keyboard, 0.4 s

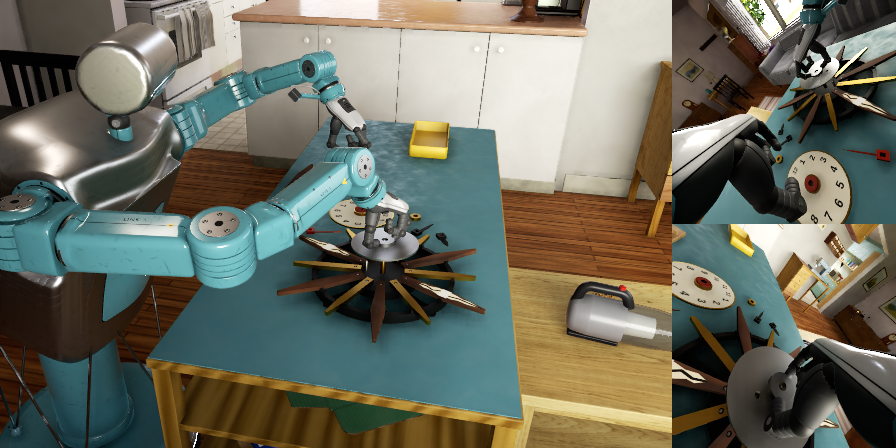R 106 567 989, 0 100 0, 84 0 55, 20, tips 16 22 107, 17 69 108, 6 45 62. L 34 495 1287, -1 100 1, -80 -1 60, 29, tips 16 -17 107, 16 -77 107, 7 -44 74. Base. Camera 655, 1 47 88, 100 -1 0

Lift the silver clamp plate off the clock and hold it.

R> r15 x15
